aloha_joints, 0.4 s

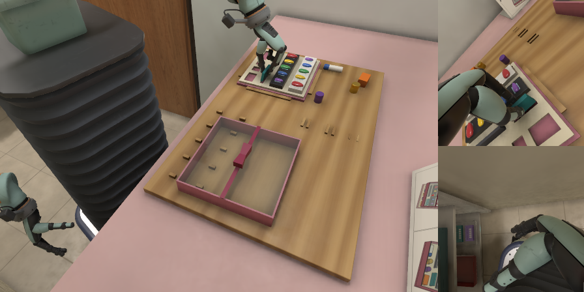R joints -27 13 -19 64 -143 1 -79, 135 -235 552, 67 57 -47, -5 -60 -80, 81, tips 13 -10 103, 18 89 104, 3 90 105. L joints 6 86 -46 129 34 -60 108, 319 366 854, -5 -9 -100, -95 -29 7, 0, tips 14 -30 104, 14 -45 106, 6 -38 52. Torso joints 314. Base. Camera 661 -176 1255, -47 48 -74, 74 68 -2
[0.111, 1.493, -0.800, 2.243, 0.596, -1.049, 1.882, 0.00, 0.014, -0.030, 0.104, 0.014, -0.045, 0.106, 0.006, -0.038, 0.052, -0.480, 0.222, -0.337, 1.122, -2.490, 0.015, -1.373, 1.00, 0.013, -0.010, 0.103, 0.018, 0.089, 0.104, 0.003, 0.090, 0.105, 0.314, 0.000, 0.000, 0.000]

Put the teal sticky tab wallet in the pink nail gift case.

[0.102, 1.469, -0.807, 2.219, 0.567, -1.029, 1.872, 0.01, 0.016, -0.040, 0.101, 0.016, -0.034, 0.101, 0.005, -0.038, 0.052, -0.480, 0.222, -0.336, 1.122, -2.491, 0.015, -1.374, 1.00, 0.013, -0.010, 0.103, 0.018, 0.089, 0.104, 0.003, 0.090, 0.105, 0.314, 0.000, 0.000, 0.000]
